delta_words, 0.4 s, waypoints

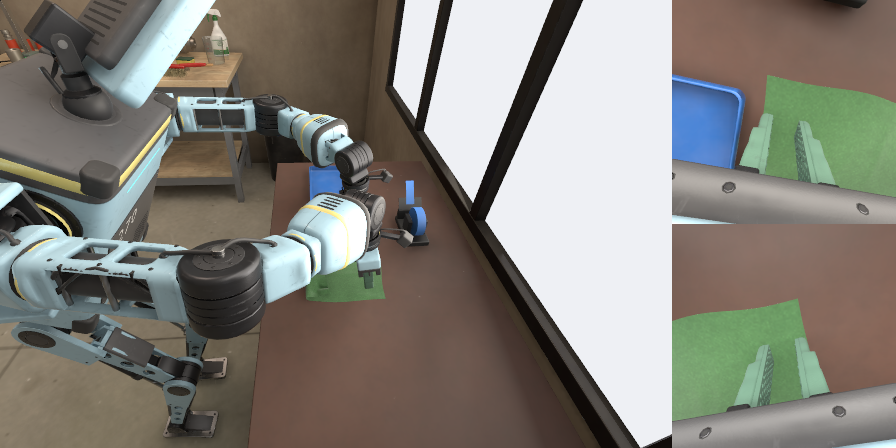R 95 584 484, 15 99 0, 7 -1 -100, 24. L 86 582 681, 15 99 2, 8 1 -100, 24. Base. Camera 634, 2 65 76, 100 -3 0

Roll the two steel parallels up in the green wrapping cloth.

R right 32 down 18 tipaway 1 tipright 16 L right 30 down 18 near 1 tipaway 1 tipright 16 B500500500
